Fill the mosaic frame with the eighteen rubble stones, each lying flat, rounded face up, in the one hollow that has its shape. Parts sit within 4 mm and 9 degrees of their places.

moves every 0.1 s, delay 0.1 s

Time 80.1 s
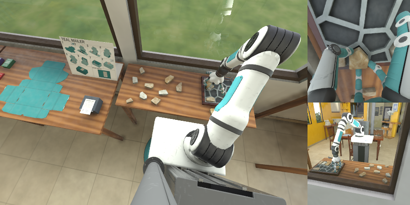C566 R614707381500600500408500460051t500466646i610464630m520527646r480527646l388464629e585563326

hold
hold
hold
R499498500
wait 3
R499501499500499500500
R499504499
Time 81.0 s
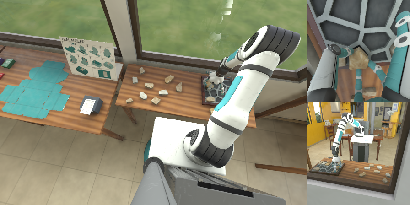C566 R613706381500600500408500460051t500466646i610464630m520527646r480527646l388464629e585563326

R500505499
R500505500
R500505499
R500504499
R500502499
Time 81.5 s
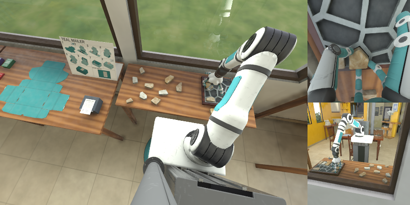C566 R613710381500600500409500459051t500466646i610464630m520527646r480527646l388464629e585565327

hold
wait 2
Rt500508497i501500500m495494498r505493498
R500498499t500499500i500499500m500499500r500499500
R500497499i499500500m500501500r500501500
R500496499m500501500
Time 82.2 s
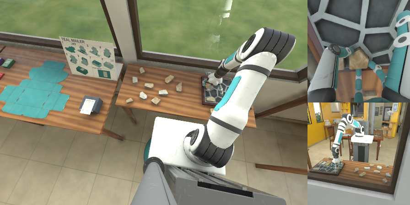C566 R613710381500600500409500459053t500464646i611463630m520527647r480527647l388464629e585565327

R500493499t500500499m500501500r500501500
R498488499500499500500m501501500
R490479499500497500500t500497500m502503500r498503500
R479473500500494500500i503499498r497504500
R463480501500489500500i504499498m502503500l499500500
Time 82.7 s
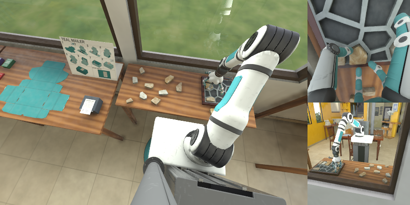C566 R611705381500600500409500458056t500463646i608464632m521529647r479529647l388464629e583561325

R449492501500485500500i501500500l500500501
R441499501500484500500i500501501l500500501
R438499502500483501500t500499501i501500500l500499500
R438499501500482501500
R438499501500482500500t500499500i502499499
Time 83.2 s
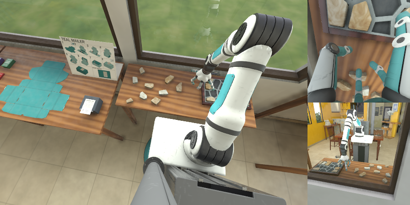C566 R581700382500600500426500433063t500460647i612464630m523532647r477532647l388463629e565553326

R438499501500482501500
R438499502500482501500
R438499501500482501500l500501500
R438499501500483501500
R438499501500483501500i502500498
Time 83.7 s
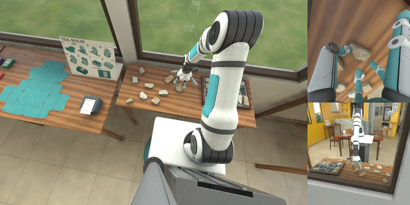C566 R547700382501600499453500412064t500460646i611464631m523532647r477532647l388463629e547552326

R439499502500482501500
R439499501500482501500
R438499501501482501500
R438500501500482501500i503499497
R440501502500483501500
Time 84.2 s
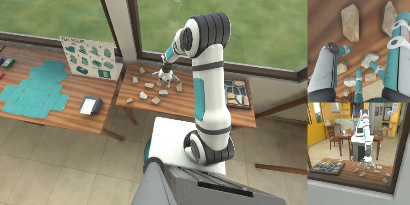C566 R517700383501600500481500402064t500460646i611464631m523532647r477532647l387464629e532554326

R448509501500486501500
R459516500500489501500
R476517500500492501500
R490513500
R498507499
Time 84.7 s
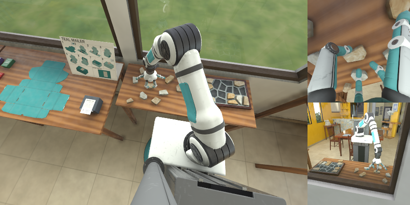C566 R492706384501600499506499400064t500460646i612464630m523532647r477532647l387464629e519563327

hold
hold
hold
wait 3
R502499498
hold
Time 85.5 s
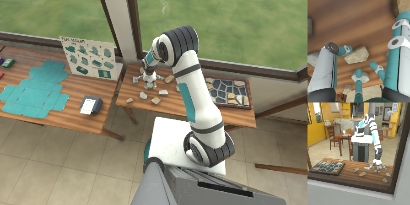C566 R491708384500600500506500400064t500460646i612464630m523532647r477532647l387464629e518564328

hold
hold
R501506499t500503500i501499499m498497500r502497500
R501512498501501500500t500504500m497496500r503495500
R501513498t500504500m497496500
R500509499t500504500i501500499m497496500r503495500
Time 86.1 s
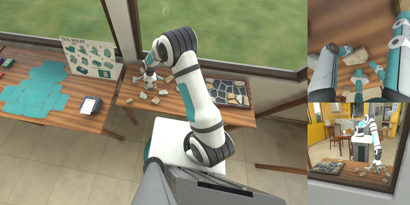C566 R491711384500600500506500400059t500462646i612463630m522530647r478530647l387464629e518566329

R501505499t500504500m497496500r503495500
Rt500504500m497496500r504496500
R501498499500500500500t500504500m497496500r504495500
Rt500504501m500499500r504495500
R500499499t500504500r503495499
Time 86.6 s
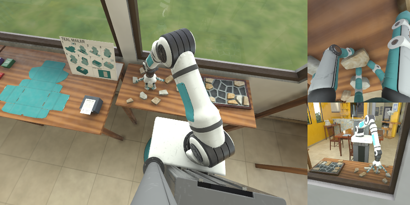C566 R492714384500600500505500400045t500469646i611464631m518525647r483523647l387464629e517568330

Rt500505500m501501499r504495499
Rt500503499m498497499r502497499
Rt500510496i499500500m494492497r505492496l503501503
Rt500516492i496501503m490487494r508487493l505501504
Rt500518491i494502505m490487494r510486492l506502505
Rt500512494i494502505m494492496r507490495l506502505
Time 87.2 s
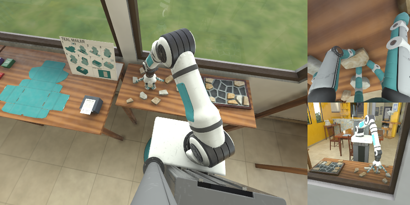C566 R491714383500600500505500400039t500471647i608465634m517524646r485521647l389464631e517568330

Rt500513494m494491496r507489494l506502505
Rt500515493i498501501m492489495r508487493l506502505
Rt500517492i499501501m491488494r509486492l506502504
Rl506502504
Ri497501502l507502504
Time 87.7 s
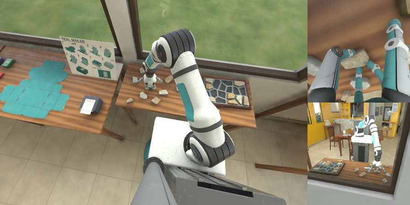C566 R491714383500600500506500400039t500472646i600468640m517523646r485521647l398467638e517568330

Ri499500501l507502504
Rl507502504
Ri499500500l507502503
Ri503499497l494498496
hold
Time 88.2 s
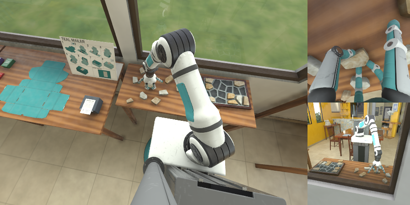C566 R491714383500600500506500400039t500472646i598468641m517523646r485520647l409470644e517568330

Ri503499497l491497494
Ri504498496l491497494
Ri505498496l492497494
Ri507498495l491497494
Ri507498494l493498494
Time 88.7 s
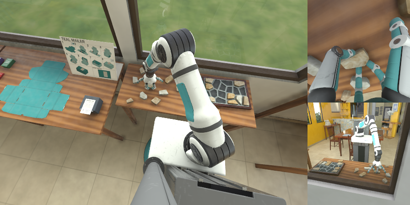C566 R491714383500600500506500400039t500472646i603466636m517523646r485520647l396466636e517568330

Ri505498495l494498495
hold
hold
R501488499
R502477499500501500500
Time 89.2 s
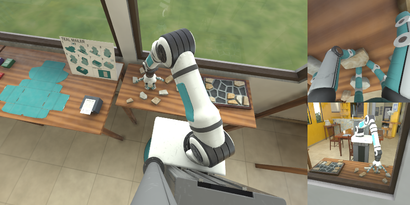C566 R491714383500600500506500400039t500472646i610464630m517523646r485520647l388464630e517568330

R510468497500506500500
R522466494500514500500
R539475490500525500500
R553489486500535500500
R561497485500540500500
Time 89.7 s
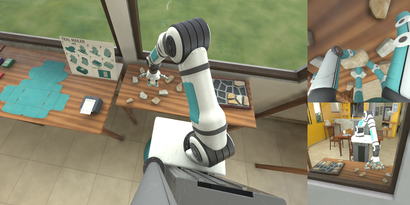C566 R504700381500600500477500403039t500472646i610464630m517523646r485520647l388464629e528554324

R564498484500542500500
R565499483500542500500
R565499483500542500500
R564498484500543499500
R564499484499543499500
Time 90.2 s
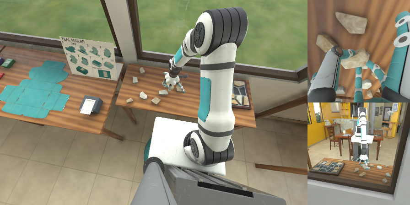C566 R538700373499600500415500448039t500472646i610464630m517523646r485520647l388463629e546548322

R565499484499542500500
R566499484500542500500
R565499483500543499500
R564499483500543499500
R565499484500542499500
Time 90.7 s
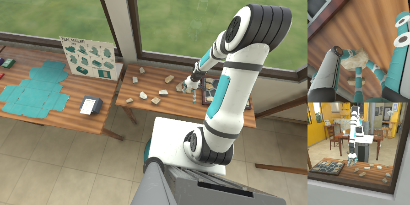C566 R573700365499600500404499526039t500472646i610464630m517523646r485520647l388463629e566546319

R565498484500542499500
R565499484499543499500
R565499484499543499500
R565499485500542499500
R563500485500541499500
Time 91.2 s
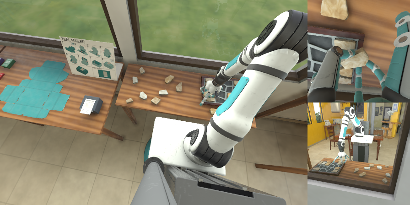C566 R604700357499600500446500584039t500472646i610464630m517523646r485520647l388463629e581548314

R555505486500536499500
R542512489500528499500
R525514494500516499500
R510513497500506499500
R502508499500502499500
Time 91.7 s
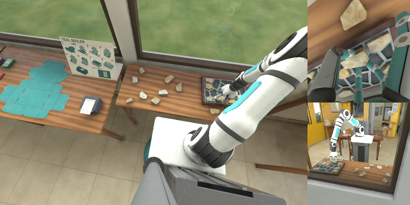C566 R629704352499600500501500600039t500472646i610464630m517523646r485520647l388463629e595554312

hold
hold
hold
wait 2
R498499500
hold
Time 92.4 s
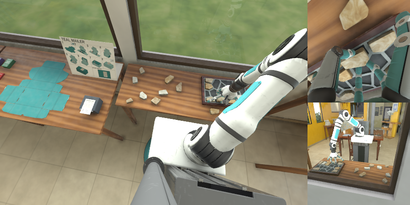C566 R630706352500600500503500600039t500472646i610464630m517523646r485520647l388463629e596556312

hold
hold
R499501499500499500500
R499503499500498500500
R499505500
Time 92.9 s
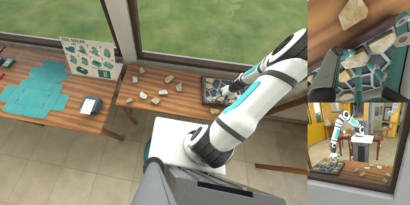C566 R629708352500600500501500600039t500472646i610464630m517523646r485520647l388463629e596556313

R500506500
R500505499
R500504499
hold
hold
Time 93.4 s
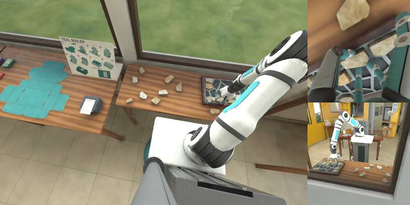C566 R630710352500600500501500600039t500472646i610464630m517523646r485520647l388463629e597558314

R499499499
hold
Rt500513495i501500499m494491496r507490495
Rt500504499m498497499r503496499
Rt500499500i501500500m500501500r500501500
R499498499i501500500
R500497499t500499499m501501499r500501499
R500492499i499500500r500500499
R498486499t500497500i499500500m502502500r498502500
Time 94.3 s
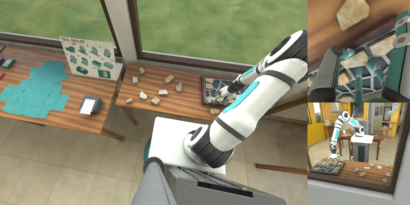C566 R629709352500600500501500600043t500469646i611464630m518525646r484522647l388463629e597557313

R489478499500503500500t500493500i500500499m504505500r495507500
R477473500500505500500t500490500i501500500m506508501r493510500
R460481499500509500500t500489500i503499499m507509501r492511500l499500500
R447493499500512501500t500493500m505507500r494508500
R439499499500513501500m503504500
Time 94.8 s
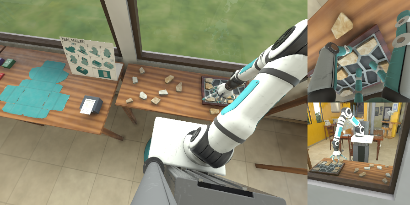C566 R614700352500600500514500599068t500457647i613463629m524534647r476533647l387463629e586548312

R437499499500514500500m501501500
R436499498500515500500
R436499498500514501500
R436499499500514501500
R436500499500515501500
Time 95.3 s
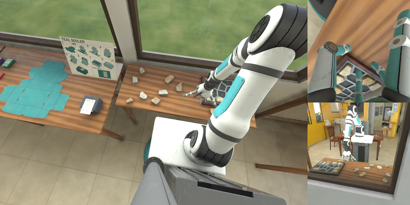C566 R583700351501600500537500593071t500456647i613463629m525535647r475535647l387463629e572543314

R436500499501515501500
R436499499501514501500
R436499499500514501500
R436500499500514501500
R437500499500514501500
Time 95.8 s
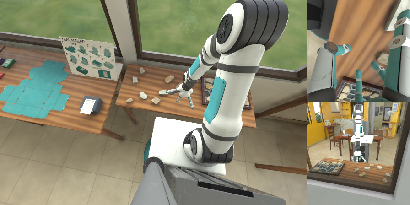C566 R548700350501600500561500579071t500456647i613463629m525535647r475535647l387463629e551541316

R437499499500514502500
R436499499500515502500
R438502499500514501500
R446509499500512501500
R456516500500510501500
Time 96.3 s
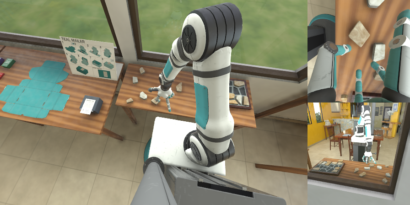C566 R514701350501600500579499561071t500456647i613463629m525535647r475535647l387463629e531543314

R473518500500506501500
R488515500501503501500
R497507500
R500501499500500501500
hold
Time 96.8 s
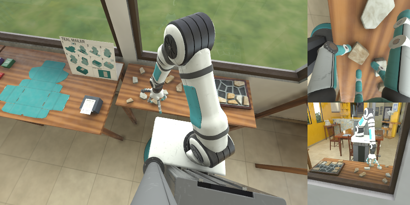C566 R504708349501600500584500554071t500456647i613463629m525535647r475535647l387463629e521550317

hold
hold
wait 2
R502499499
hold
hold
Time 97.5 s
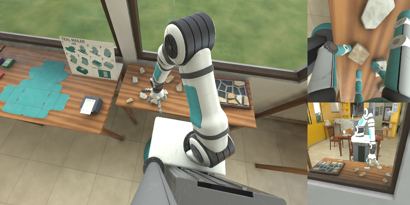C566 R504708349500600500584500554071t500456647i613463629m525535647r475535647l387463629e521550317

hold
R501506498500501500500t500503500m498497500r502497500
R501513497500502500500t500505500m497496500r503496500
R501513497m497496500r503496500
R501509498t500505500m497496500r503496500
R501505499t500505500m497496500r503496500
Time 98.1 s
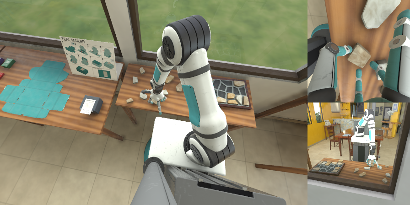C566 R505712349500600500585500553062t500461646i613463629m523532647r477532647l387463629e520554320

Rt500505500m497496500r503496500
Rt500499500m497496500r503496500
Rt500498500m499498500r500499500
Rt500507498m497495498r504495498l501500501
Rt500515495i496501503m493491495r507491495l504501503
Rt500520492i493503506m490487493r510487493l507502506
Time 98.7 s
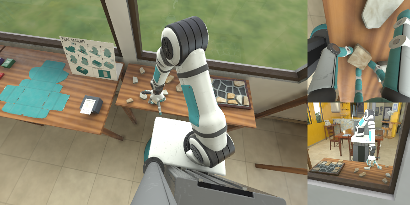C566 R505714349500600500585500553052t500465646i612463630m520528647r480527646l388464630e519554321

hold
Rt500517493i494502505m489485493r509490495l506502505
Ri494502505r510491496l506502505
Ri503499497l497499497
Ri503499497m491489495l497499497
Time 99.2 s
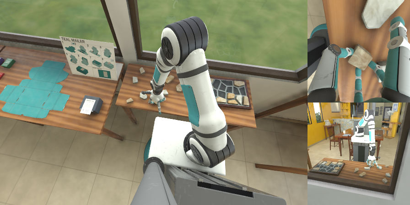C566 R505714349500600500585500553050t500467646i603466637m520528647r480525646l396466637e519554321

Ri503499497l497499497
Ri503499497l497499497
Rt500515494i504499496m491488495r509491495l497499497
Rl496499496
Ri504499496m492489496l496499496
hold
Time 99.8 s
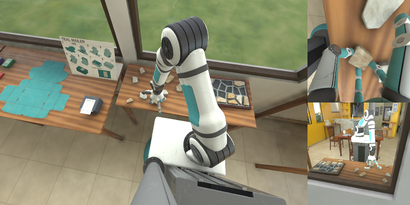C566 R505714349500600500585500553050t500467646i610465631m521528647r481525646l391464631e519554321

hold
hold
R501489499
R502478499
R509469500500497500500
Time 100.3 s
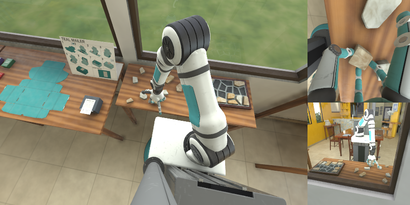C566 R505711349500600500585500553050t500468646i611464630m522529647r481525646l388464629e520553319

R519467501500492500500
R536476503500486500500
R550488505500480500500
R559496507500476500500
R563498506500474500500
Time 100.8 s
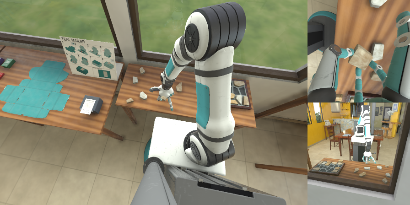C566 R522699351500600500570500572050t500468646i611464630m522529648r481525646l388464629e532543314

R564499506500474500500
R564499506501474499500
R564499506501474499500
R564499506500474499500
R564499506500474499500
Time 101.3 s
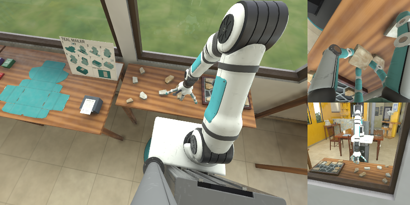C566 R556699355499600500528500596050t500468646i611464630m522529648r481525646l388464629e552542316

R564499507500474499500
R564500507500474499500
R564500507500474499500
R564499507500474499500
R564499507500474499500
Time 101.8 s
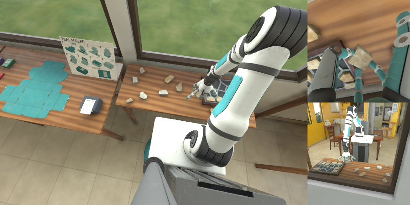C566 R590699359499600500479500598050t500468646i611464630m522529648r481525646l388464629e571546316

R564499507501474499500
R564499507501474499500
R564499507500474499500
R561501507500475499500
R551507505500479499500
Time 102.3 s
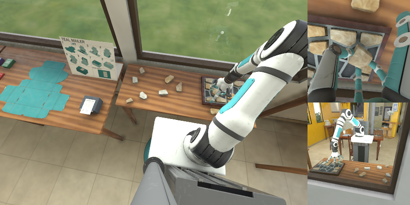C566 R624699364499600500436500576050t500468646i611464630m522529648r481525646l388464629e589553315

R539512504500484499500
R523514502500490499500
R509512501
R501507500
hold
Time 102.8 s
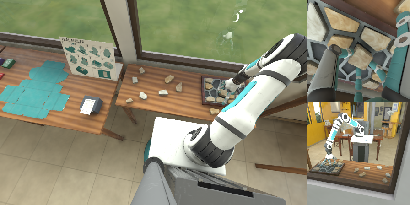C566 R638706365499600499421500561050t500468646i611464630m522529648r481525646l388464629e598563317

hold
R500498499
hold
R500501499
R499503499
R499505499
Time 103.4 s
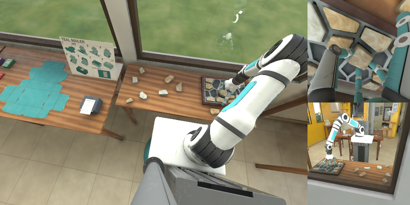C566 R638707366500600500421500562050t500468646i611464630m522529648r481525646l388464629e599564318

R499505500
R500505499
R500504499
hold
hold
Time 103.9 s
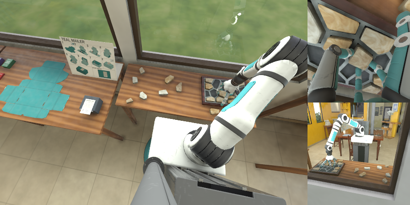C566 R638710366500600499421500562050t500469645i611464630m522530648r481525646l388464629e599566318

Rt500510496m493491497r506493497
Rt500503499i501500500m498497499r502498499
R500498499t500499500i500501500m500501500r500501500
R500497499i499500500r500501500
R499491499t500499500m500501500r500501500
R496483499501501500500t500499500r500501500
R486477498t500497500m502502500r498502500
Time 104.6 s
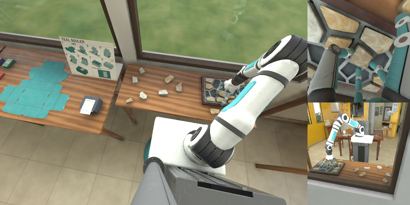C566 R638707366500600500421500562054t500467646i609465631m523532648r480526646l388464629e599565318

R472476497500501500500t500494500i502499499m502503499r496506500
R455484497499502500500t500494501i501500500m501502499
R442494496500503500500t500495501i503499498r497505501l500500501
R435499495500503500500i503499499l501500501
R434499494500503500500l500500501
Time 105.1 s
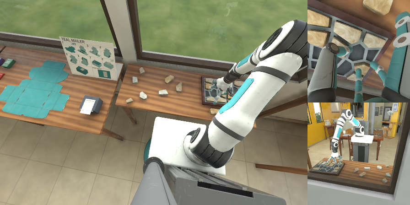C566 R617700364501600500424500565065t500460646i611464630m525534647r477532646l388464629e588553316

R434499494500504501500t500499500i501500500m500500499l499500500
R435499494500504501500
R435499495500503501500
R434499495500503501500
R434500494500503501500
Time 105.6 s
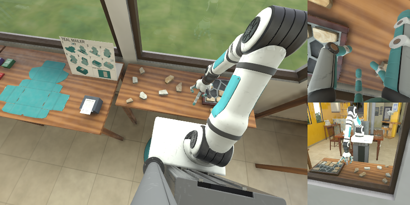C566 R578700361501600500429501570066t500459647i613464629m524534646r476533647l388464630e566545318

R435500494500503501500l499499499
R435499495500503501500
R435499495500503501500
R435499495500503501500
R435499495500504501500
